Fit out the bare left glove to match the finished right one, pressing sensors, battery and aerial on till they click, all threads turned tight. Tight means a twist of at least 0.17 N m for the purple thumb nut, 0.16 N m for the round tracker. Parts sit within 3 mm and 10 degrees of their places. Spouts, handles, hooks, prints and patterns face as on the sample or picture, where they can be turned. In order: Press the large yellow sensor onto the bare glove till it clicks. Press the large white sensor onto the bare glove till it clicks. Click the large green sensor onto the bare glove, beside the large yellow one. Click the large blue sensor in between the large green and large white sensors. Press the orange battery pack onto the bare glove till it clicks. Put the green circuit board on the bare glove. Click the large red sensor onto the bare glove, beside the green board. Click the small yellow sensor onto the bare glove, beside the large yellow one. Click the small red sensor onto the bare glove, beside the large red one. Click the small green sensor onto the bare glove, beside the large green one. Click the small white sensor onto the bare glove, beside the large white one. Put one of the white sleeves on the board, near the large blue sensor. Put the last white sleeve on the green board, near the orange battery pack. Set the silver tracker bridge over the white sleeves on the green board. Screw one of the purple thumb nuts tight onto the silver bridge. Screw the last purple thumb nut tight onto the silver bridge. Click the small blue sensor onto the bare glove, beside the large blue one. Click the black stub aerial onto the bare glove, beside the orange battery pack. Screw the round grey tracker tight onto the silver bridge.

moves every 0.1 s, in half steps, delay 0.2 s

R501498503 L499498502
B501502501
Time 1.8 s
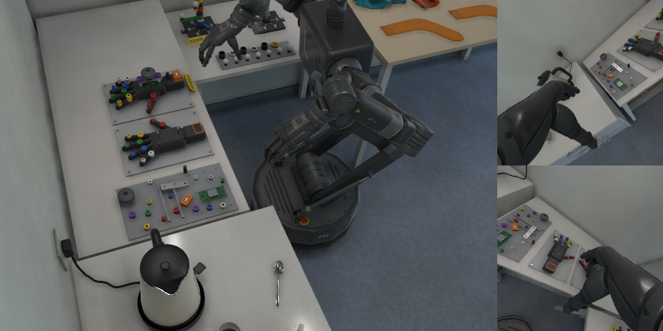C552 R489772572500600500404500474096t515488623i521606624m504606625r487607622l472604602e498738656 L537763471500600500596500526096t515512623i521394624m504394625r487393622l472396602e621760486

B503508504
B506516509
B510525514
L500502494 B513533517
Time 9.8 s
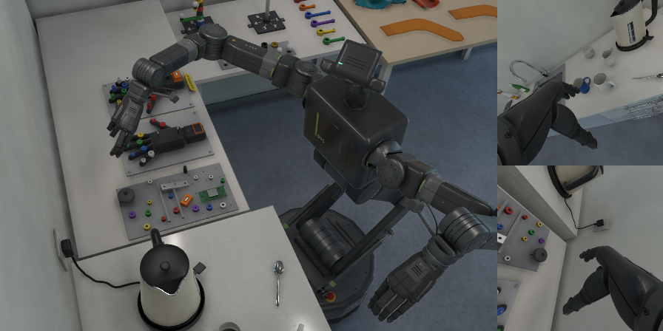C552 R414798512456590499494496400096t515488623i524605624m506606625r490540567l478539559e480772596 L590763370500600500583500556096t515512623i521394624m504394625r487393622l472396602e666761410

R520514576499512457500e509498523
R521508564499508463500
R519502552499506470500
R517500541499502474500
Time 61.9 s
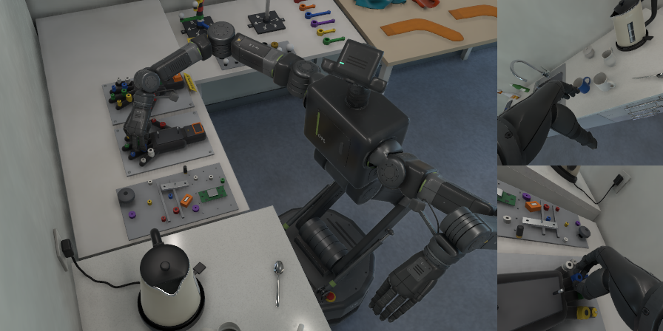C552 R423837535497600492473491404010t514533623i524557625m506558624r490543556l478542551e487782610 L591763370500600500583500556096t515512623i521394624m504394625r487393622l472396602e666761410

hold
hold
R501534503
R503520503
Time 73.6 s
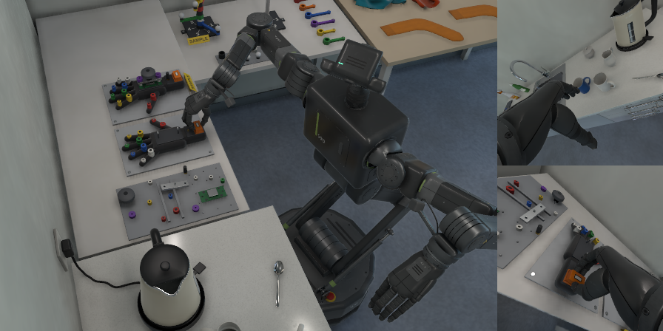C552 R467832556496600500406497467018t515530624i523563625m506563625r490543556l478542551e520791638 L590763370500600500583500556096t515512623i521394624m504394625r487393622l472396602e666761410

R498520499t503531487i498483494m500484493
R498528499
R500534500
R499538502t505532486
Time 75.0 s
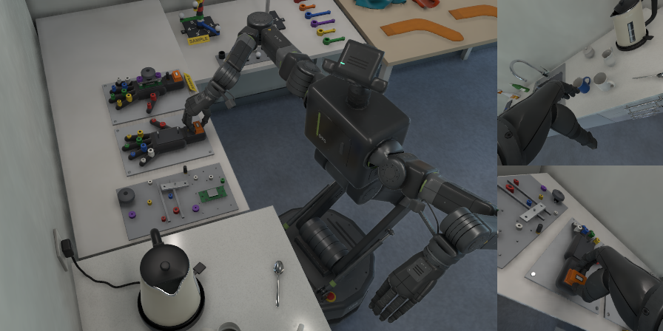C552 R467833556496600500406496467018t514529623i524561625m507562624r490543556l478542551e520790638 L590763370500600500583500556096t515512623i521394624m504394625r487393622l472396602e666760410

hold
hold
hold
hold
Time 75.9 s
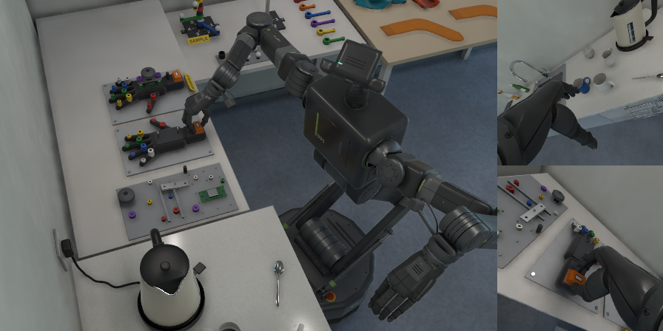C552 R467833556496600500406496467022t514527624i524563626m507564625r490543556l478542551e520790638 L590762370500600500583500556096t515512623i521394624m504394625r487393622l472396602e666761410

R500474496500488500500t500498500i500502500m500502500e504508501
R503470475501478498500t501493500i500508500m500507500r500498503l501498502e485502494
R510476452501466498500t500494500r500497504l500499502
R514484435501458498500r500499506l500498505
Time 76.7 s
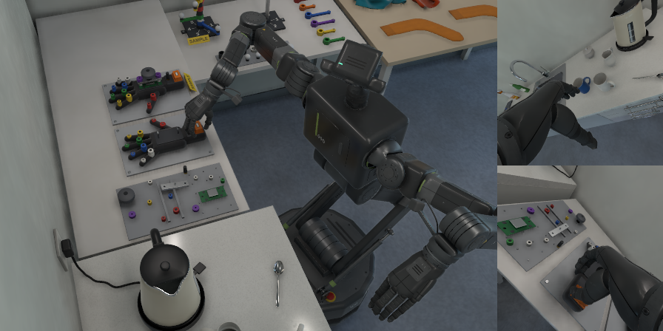C552 R471826541497600499424497435038t514520624i524573626m506573626r490541562l478540556e511786634 L590763370500600500583500556096t515512623i521394624m504394625r487393622l472396602e666761410

R516500429500458500500r500500502l500500502
R514500428500458500500r500500502l500500502
R517500427500458500500e447468452
R516500429499458497500e451464449 Le499500497
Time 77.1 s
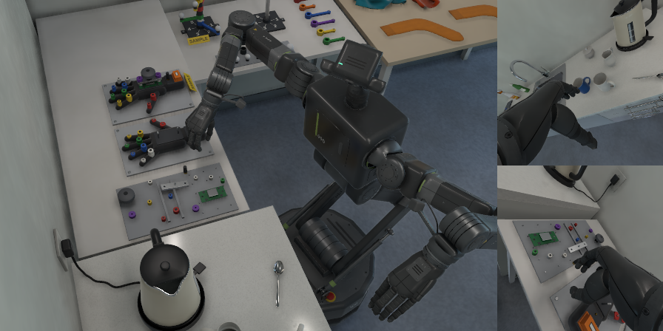C552 R475827527497600499446497416038t514520624i524573626m506573626r490541565l478539559e501781626 L590763370500600500583500556096t515512623i521394624m504394625r487393622l472396602e666761410

R516500429498458499500
R515504431498458499500
R516506429500456500500
R515510431500458500500
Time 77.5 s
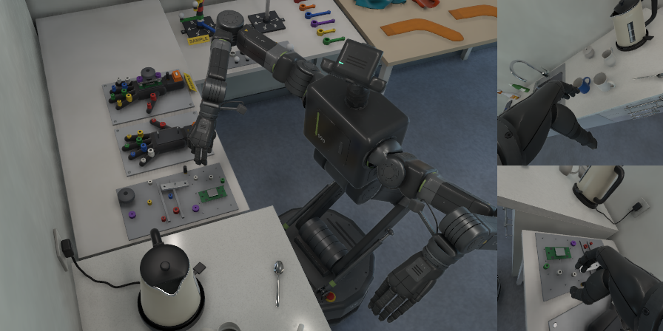C552 R478827513498600498472497404038t514520624i524573626m506573626r490541566l478539559e491775615 L590763370500600500583500556096t515512623i521394624m504394625r487393622l472396602e666761410

R515516431500458500500
R514526435498458499500
R513536443498458499500e466502432
R509544459498458499500
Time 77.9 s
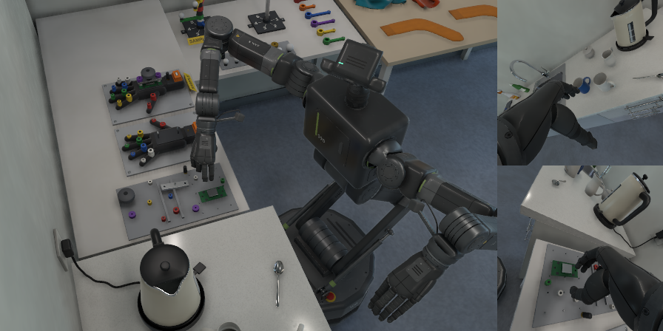C552 R481830499499600498501498400038t514520624i524573626m506573626r490541566l478539559e482773601 L590763370500600500583500556096t515512623i521394624m504394625r487393622l472396602e666761410

R506548472498460499500
R502542488500464500500
R501528498500472500500
R499512502500484500500
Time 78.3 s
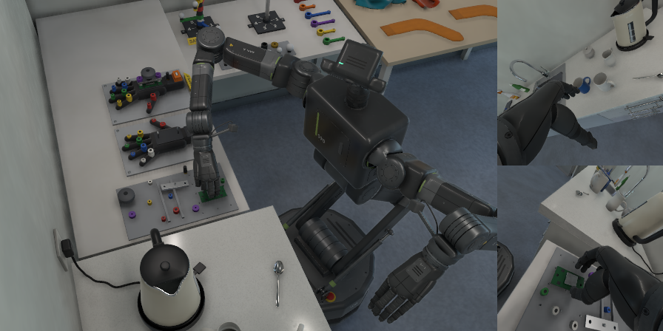C552 R483839492501600498528498404038t514520624i524573626m506573626r490541566l478539559e478776592 L590763369500600500583500556096t515512623i521394624m504394625r487393622l472396602e666761410

R499504502
hold
hold
hold
hold
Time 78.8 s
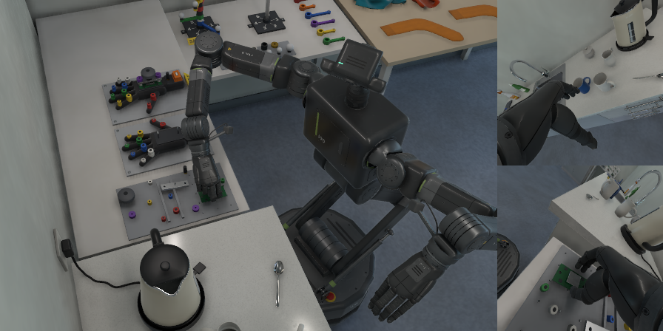C552 R483841492501600498535498406038t514520624i524573626m506573626r490541566l478539559e477778591 L590763369500600500583500556096t515512623i521394624m504394625r487393622l472396602e666761410

R500498504
hold
R500498504
hold
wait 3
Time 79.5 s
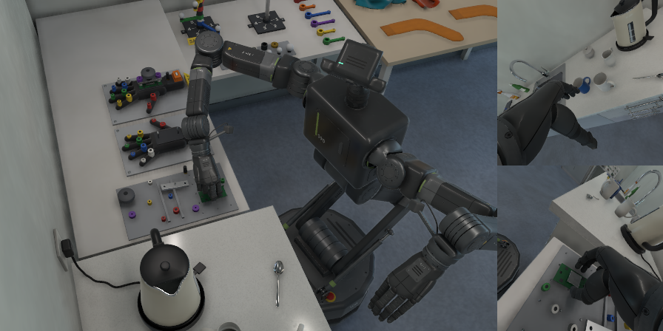C552 R483841493501600498534498406038t514520624i524573626m506573626r490541566l478539559e477778591 L590763369500600500583500556096t515512623i521394624m504394625r487393622l472396602e666761410

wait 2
R500508500
R500516500
R502516501
R500510500
R500506500
hold
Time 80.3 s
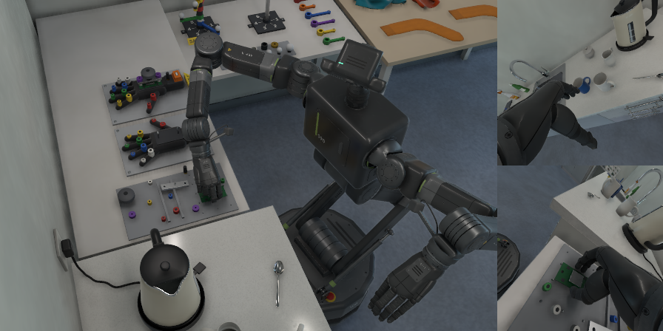C552 R483843493501600498534498406038t514520624i524573626m506573626r490541566l478539559e477779591 L590763369500600500583500556096t515512623i521394624m504394625r487393622l472396602e666761410

hold
Rt501501501
hold
Rt501505500i500494500m500494500
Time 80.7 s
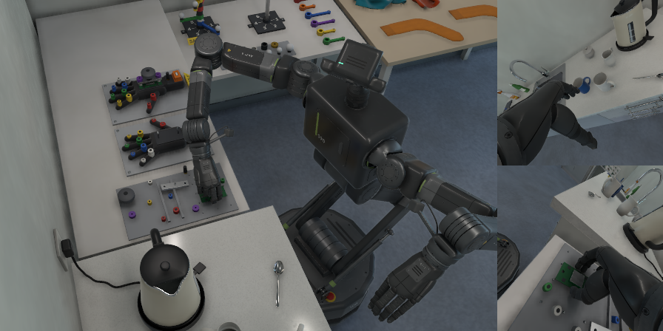C552 R483844492501600498534498406038t514520624i524573626m506573626r490541566l478539559e477779591 L590763369500600500583500556096t515512623i521394624m504394625r487393622l472396602e666761410

Rt500506500
Rt500506500i500497500m500498500
R499500504t500503499i499497499m500498499
Rt501508498i499495499m500495498r500500498l501500499
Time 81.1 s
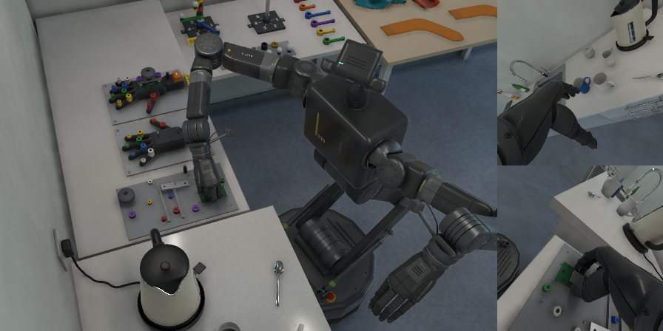C552 R483844492501600498534497406030t515524625i524569626m506569626r490541566l478539559e477779590 L590763369500600500583500556096t515512623i521394624m504394625r487393622l472396602e666761410

Rt501509498i499495499m500494498r500500497l501500497
R499494502t501510498r500500497
R499482502i499494499m500493498r500500497l500500497
R496460505t501511497i499494498m500492497r500500497e503480508
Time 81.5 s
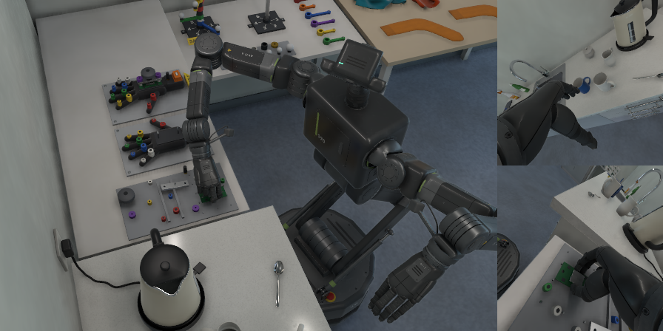C552 R483844492501600498534498406028t515526624i524568626m506570626r490541563l479539557e477779591 L590763369500600500583500556096t515512623i521394624m504394625r487393622l472396602e666761410

R491436512t501513497i499492498m500493498r500500497l500500498e508472518
R481424527t501515496i499492498m500493498r500500497l500501498e513476528
R467420547t501516496i499492498l501501498e520482544
R454434566i499491498m500493498r500501498l500501498e524492554
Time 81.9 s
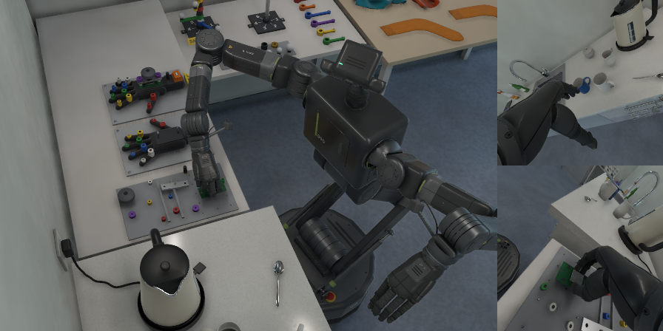C552 R482833495500600497534497406024t515528624i523566625m506566625r490540559l479540554e479775594 L590763369500600500583500556096t515512623i521394624m504394625r487393622l472396602e666761410

R441446578e529498560
R438466585e529506554
R434478590t501516495r500501498l500501499e528510551
R434490589e526510544
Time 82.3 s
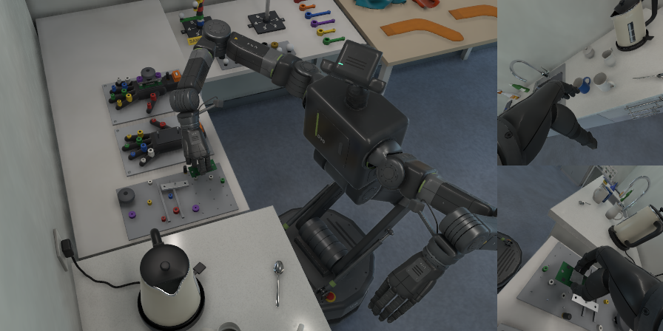C552 R471822509501600497534497406023t515528624i523565625m507566625r490541558l478541552e484775605 L590763370500600500583500556096t515512623i521394624m504394625r487393622l472396602e666761410

R432498590
R432496590
R433498592
R437500587
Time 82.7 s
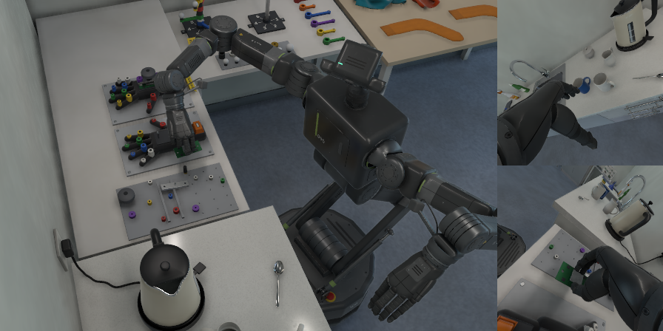C552 R458821526501600497534497406023t515528624i523566625m507566625r490542556l478542551e489777613 L590763370500600500583500556096t515512623i521394624m504394625r487393622l472396602e666761410

R440502580
R449504568
R458508555
R471512536e501494503
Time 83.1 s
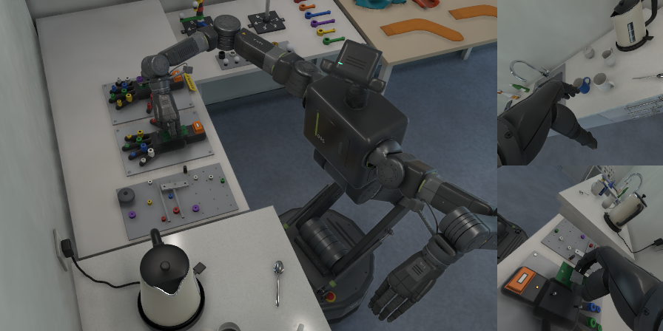C552 R447821542501600497534497406023t515528624i523566625m507566625r490542556l478542551e491779616 L590763370500600500583500556096t515512623i521394624m504394625r487393622l472396602e666761410

R484516520e502496501
R495514507
hold
hold
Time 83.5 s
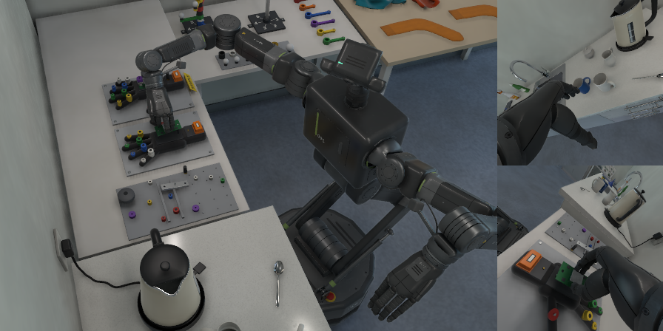C552 R443824548501600497534497406023t515528624i523566625m507566625r490542556l478542551e491779616 L590763370500600500583500556096t515512623i521394624m504394625r487393622l472396602e666761410

hold
hold
hold
R499498497
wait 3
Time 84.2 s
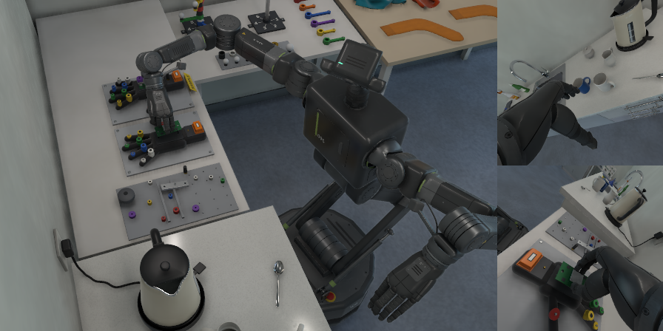C552 R443825547501600498534498406023t515528624i523566625m507566625r490542556l478542551e491779616 L590763370500600500583500556096t515512623i521394624m504394625r487393622l472396602e666761410

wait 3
R499500502498504499500
R499502502495506496500
R499504502
R499506502
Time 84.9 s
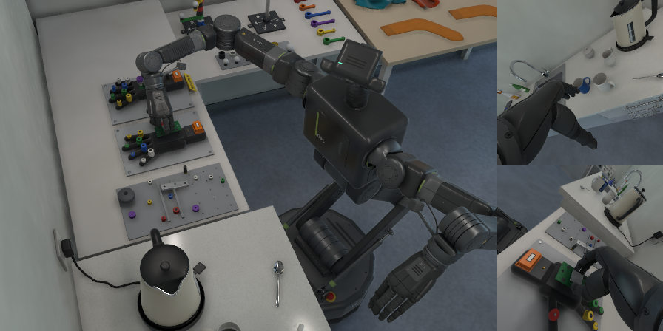C552 R443825547502600496532496406023t515528624i523566625m507566625r490542556l478542551e491779616 L590763370500600500583500556096t515512623i521394624m504394625r487393622l472396602e666761410

R499510502
R500512500
hold
hold
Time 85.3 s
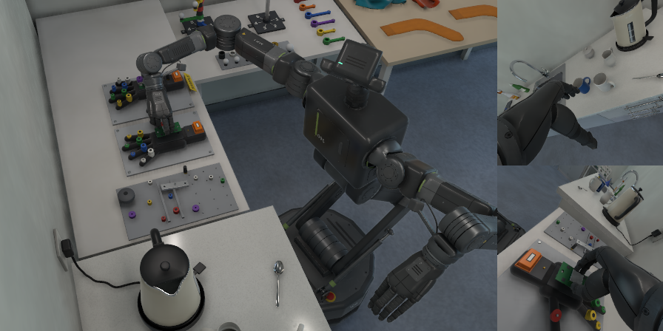C552 R443827548502600495532495405023t515528624i523566625m507566625r490542556l478542551e492780617 L590763370500600500583500556096t515512623i521394624m504394625r487393622l472396602e666761410

hold
R500504500
R500508500
R500512500
R500510500
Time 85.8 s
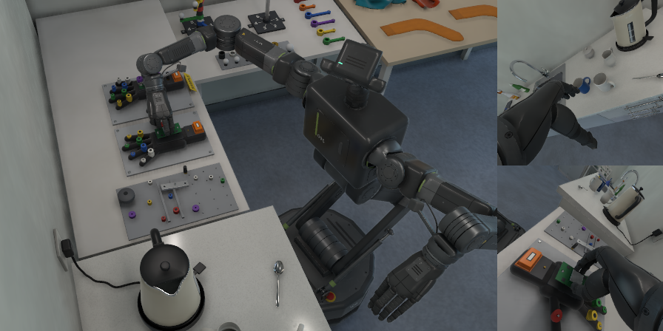C552 R443828548502600495532495405023t515528624i523566625m507566625r490542556l478542551e492780617 L590763370500600500583500556096t515512623i521394624m504394625r487393622l472396602e666761410

R498508499
hold
R498500499
hold
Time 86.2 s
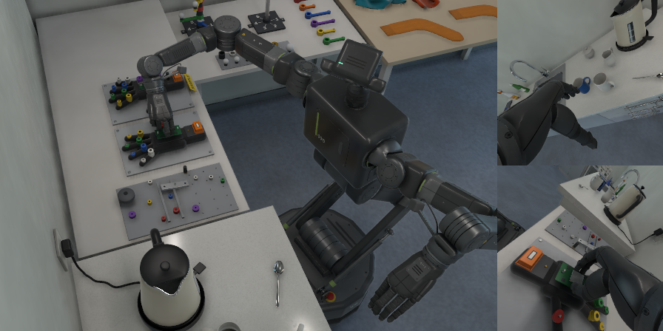C552 R443829548502600495532495405023t515528624i523566625m507566625r490542556l478542551e491780616 L590763370500600500583500556096t515512623i521394624m504394625r487393622l472396602e666761410

hold
R500510500
R500522500
R500526500
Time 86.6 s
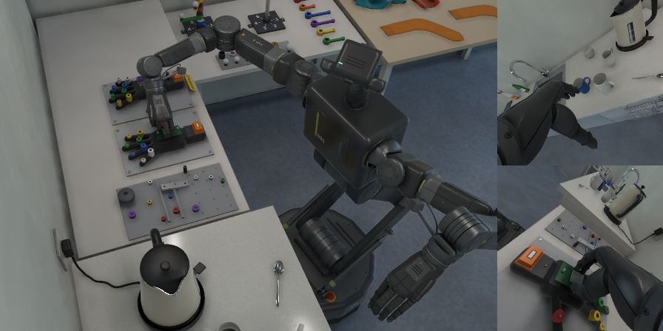C552 R442830547502600495532495405023t515528624i523566625m507566625r490542556l478542551e491780616 L590763370500600500583500556096t515512623i521394624m504394625r487393622l472396602e666761410

R500518500
R500508500
hold
hold
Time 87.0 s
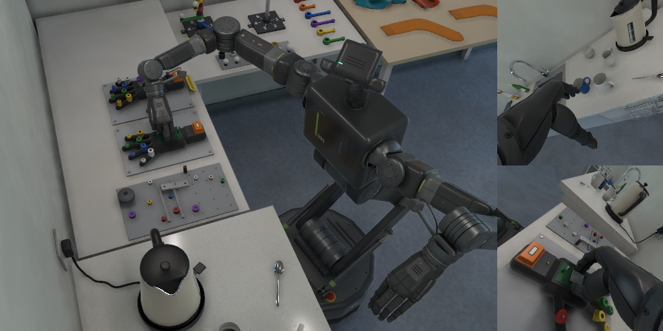C552 R442833547502600495532495405023t515528624i523566625m507566625r490542556l478542551e491781616 L590763370500600500583500556096t515512623i521394624m504394625r487393622l472396602e666761410

hold
R500502500
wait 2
R501502498
hold
R502502501
hold
R501504503
R499504502
R497504501
hold
R498504499
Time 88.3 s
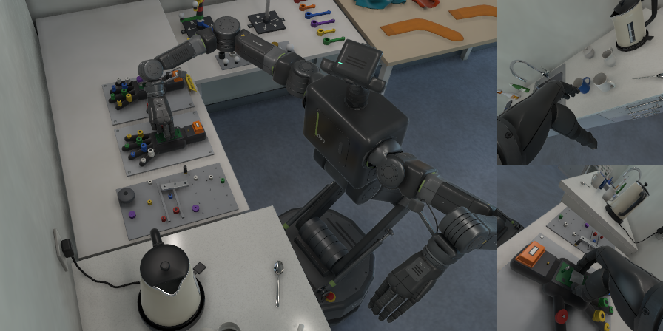C552 R442833548502600495532495405023t515528624i523565625m507566625r490542556l478542551e491781616 L590763370500600500583500556096t515512623i521394624m504394625r487393622l472396602e666761410

hold
R501504498
hold
R500504500
Ri500492497m499494498r499501500
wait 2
R500502500
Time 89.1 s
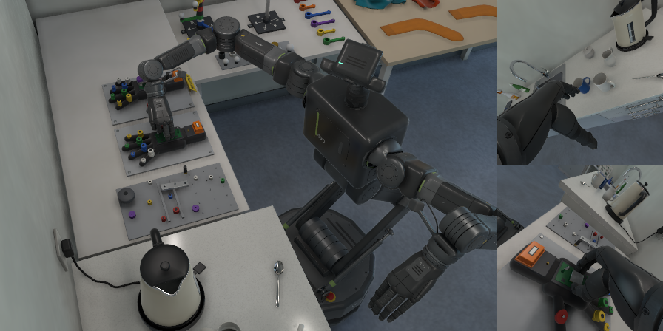C552 R442833547502600496532495405023t515528624i524565625m506566625r490543556l478542551e491781616 L590763370500600500583500556096t515512623i521394624m504394625r487393622l472396602e666761410

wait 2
R501502498
R503502499
hold
R502502501
R501504503
R499504504
hold
R497504501
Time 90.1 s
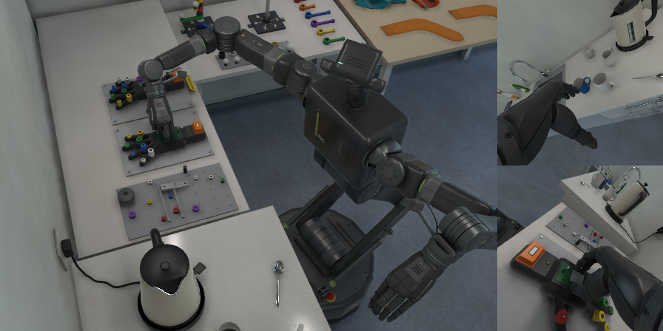C552 R442833548502600495532495405023t515528624i524565625m506566625r490543556l478542551e491781617 L590763370500600500583500556096t515512623i521394624m504394625r487393622l472396602e666761410

R496504499
R499504497
R501504496
R503504499
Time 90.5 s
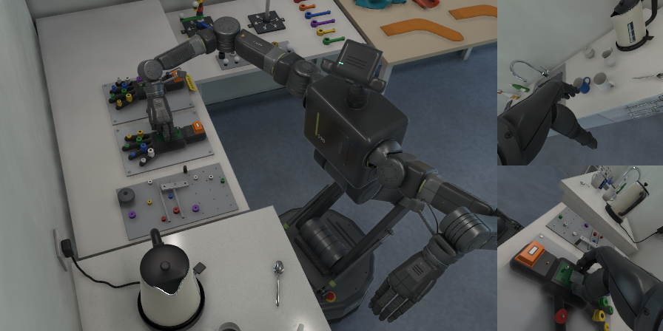C552 R442833547502600496532495405023t515528624i524566625m506566625r490543556l478542551e491781616 L590763370500600500583500556096t515512623i521394624m504394625r487393622l472396602e666761410

R502504501
hold
hold
R500502500
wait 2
R501502496
R503502497t502516495l500500499
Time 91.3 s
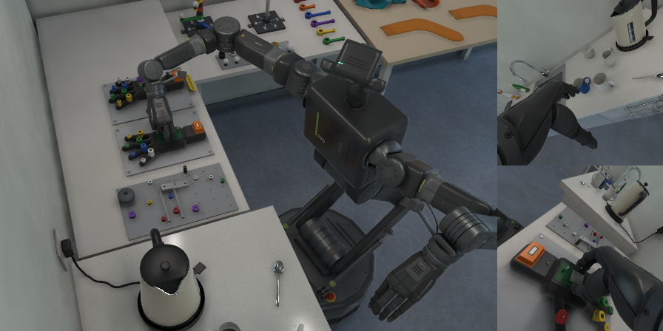C552 R442833547502600496532495405023t515528624i524565625m506566625r490543556l478542551e491781616 L590763370500600500583500556096t515512623i521394624m504394625r487393622l472396602e666761410

R504502500
R503502503
R502504505
R499504504
R497504503
R496504500
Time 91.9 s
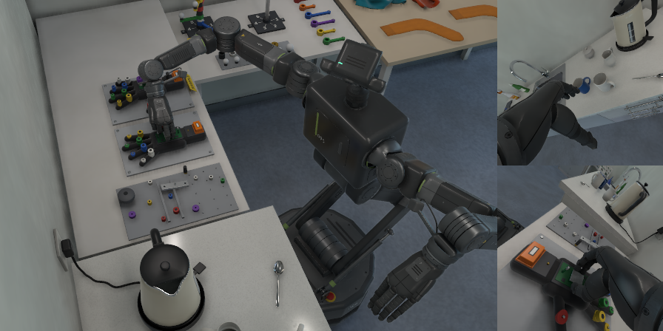C552 R443833548502600495532495405023t515528624i524565625m506566625r489543556l478542551e492781617 L590763370500600500583500556096t515512623i521394624m504394625r487393622l472396602e666761410

R496504499
R497504497
R501504496
R503504499
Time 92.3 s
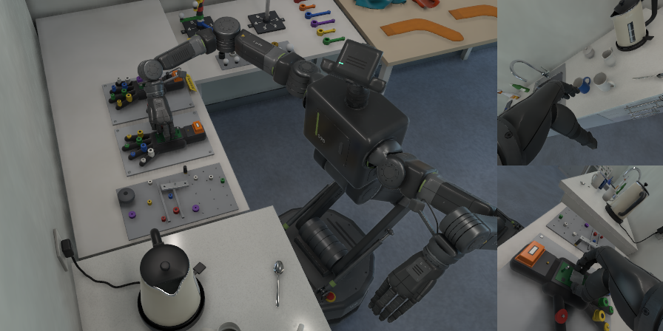C552 R442833547502600495532495405023t516528623i524566625m506567625r489543556l478542551e491781616 L590763370500600500583500556096t515512623i521394624m504394625r487393622l472396602e666761410

R502504501
hold
hold
Rt501508498i499496499m500497499
R499506502t500501500i500500501m500499500
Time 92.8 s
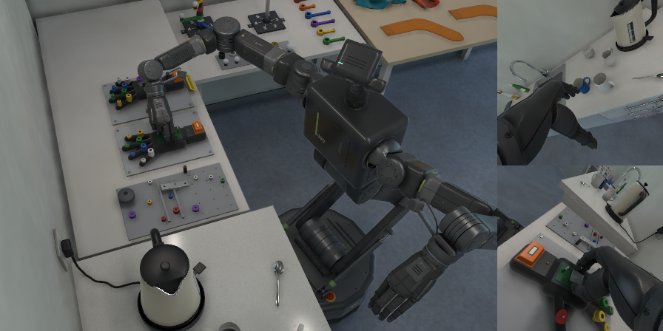C552 R442833547502600495532495405025t515527624i524567626m506567625r489543556l478542551e491781616 L590763370500600500583500556096t515512623i521394624m504394625r487393622l472396602e666761410

Rt500499500i500501500m500501500
R499502502t500498500i500501500m500502500
R500490500t500498500i500502499m500502500
R500476500t500497500i500503500m500503500
R500476500t500497500i500503500m500503500
Ri500503500m500503500r500499504l500499501
Rt500498501l501498505
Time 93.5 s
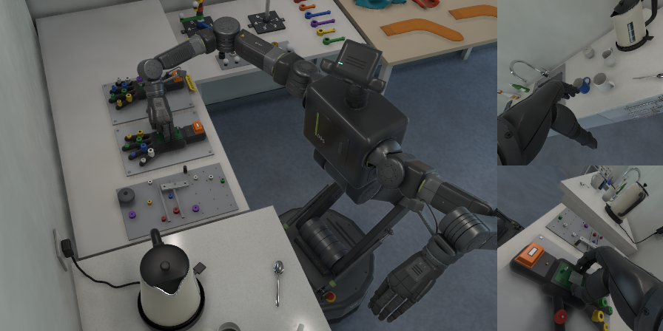C552 R442831547502600495532495405031t515524624i524569625m506570625r489543556l478542551e491781616 L590763370500600500583500556096t515512623i521394624m504394625r487393622l472396602e666761410

Rt500498501i499502500r501497504l501499504
Rr500499505l500500504
Rt500498500i500503501r500499503
Rt500492501i499510502m499491495r500500502
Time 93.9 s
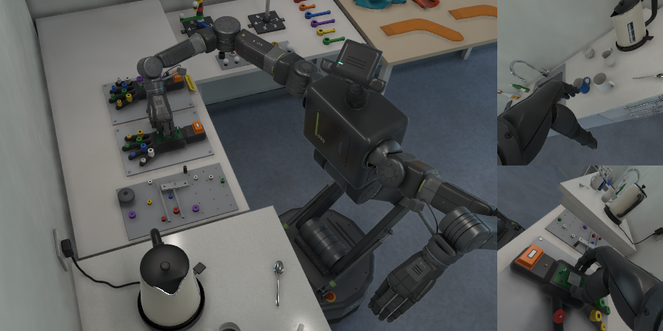C552 R442830547502600495532495405036t515521624i524572625m506572625r490540561l478540555e491781617 L590763370500600500583500556096t515512623i521394624m504394625r487393622l472396602e666761410

Rt500481502i496521502m499475477r500500502l501500501
Rt500473499i493527498m500475462l501500501
Rt500476497i493521496m500484460r500500502l501499503
Ri498511497m500495474
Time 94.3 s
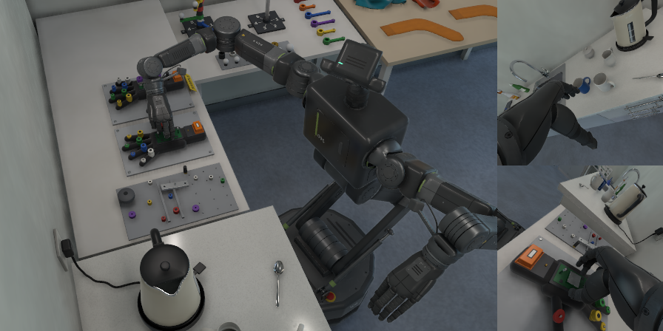C552 R442830547502600495532495405049t515507626i521590628m505553609r490540564l478540557e491781617 L590763370500600500583500556096t515512623i521394624m504394625r487393622l472396602e666761410

Ri498504499m501498491
Rm501500496
hold
hold
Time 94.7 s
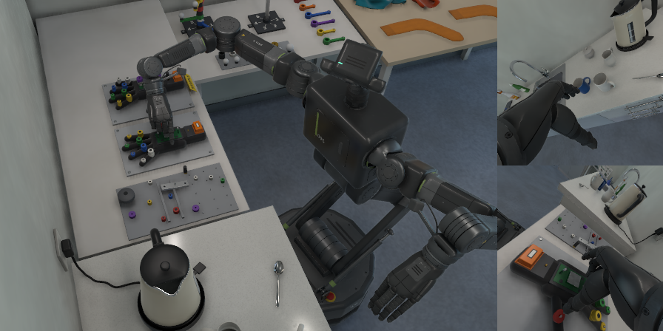C552 R442830547502600495532495405072t515488623i516606624m506543576r490540566l479539559e491781616 L590763370500600500583500556096t515512623i521394624m504394625r487393622l472396602e666761410

R500486500t500510502i500495502
R502474494t500512502i500489502
R505466470t500513500i500489501
R511472438t500510500i500488500e481484476
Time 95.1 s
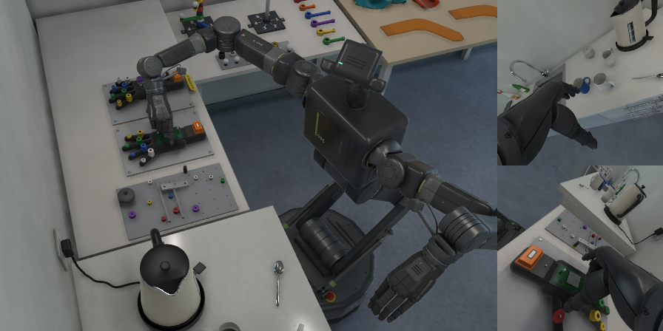C552 R443828547502600495532495405060t515496625i515599626m506543574r490540566l479539559e491781617 L590763370500600500583500556096t515512623i521394624m504394625r487393622l472396602e666761410

R515482409t500510500i500490500e472482462
R519492394t500512500i500489500e467484451
R519498387t500511500i500489500e467488447
R519498387t500510500i500489500e465490440
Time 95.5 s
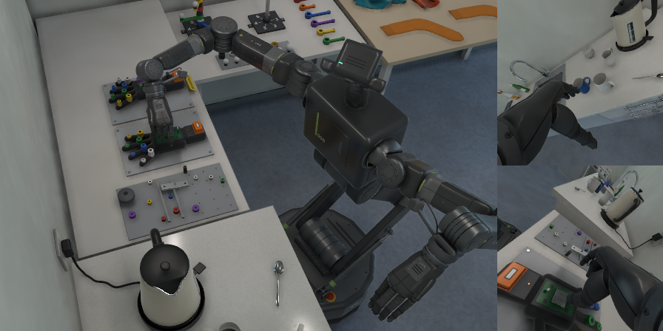C552 R445824532502600496532495405039t515510625i515584626m506543574r490540566l479539559e487778610 L590763370500600500583500556096t515512623i521394624m504394625r487393622l472396602e666761410

R518500389499498502500t500509500i500489500e465490433
R519498387t500507500i500495500e469488430
R518500389t500502500i500496500e471486425
R520506392i500497499
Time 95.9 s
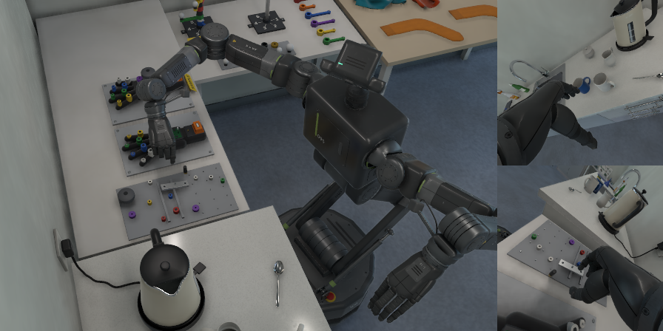C552 R449824509502600496533495406021t515522625i515572626m506543574r490540566l479539559e480775597 L590763370500600500583500556096t515512623i521394624m504394625r487393622l472396602e666761410

R520514392t501506498i501491498m500500499r500500499l500500499
R518524396498498499500t500502500i499500500m499500500r500500501l500499500
R516536408i499502501r500500501e484512423
R513550426m500500501l500500501e489516434
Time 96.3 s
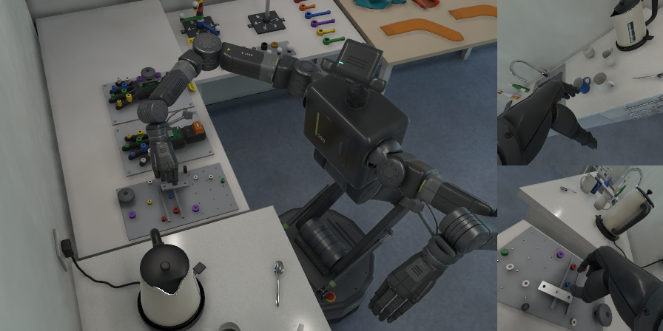C552 R453827488502600496533495406015t515525624i516566625m506543574r490540566l478539559e475775580 L590763369500600500583500556096t515512623i521394624m504394625r487393622l472396602e666761410

R508556452
R504554474
R503542493r500500499
R500526500
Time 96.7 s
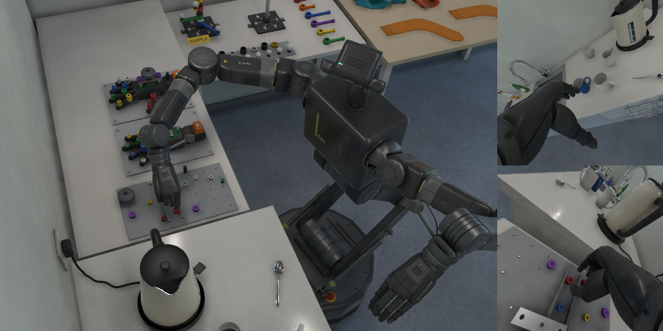C552 R455838476503600496534495406018t515524625i515570626m506543574r490540567l478539560e473779569 L590763369500600500583500556096t515512623i521394624m504394625r487393622l472396602e666761410

R501512503499498502500
hold
hold
hold
